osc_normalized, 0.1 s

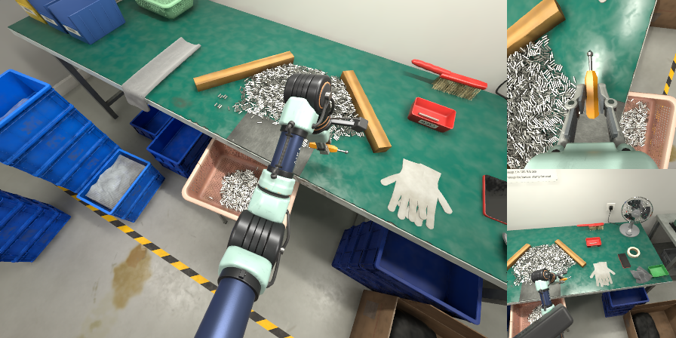R 633 14 102, 28 -36 -89, -95 -26 -19, 21. Base. Camera 253 32 590, 38 23 -90, 51 -86 0

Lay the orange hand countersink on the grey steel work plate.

[-0.027, 0.139, 0.008, -0.008, -0.004, 0.023, 1.00, 0.000, 0.000, 0.000]
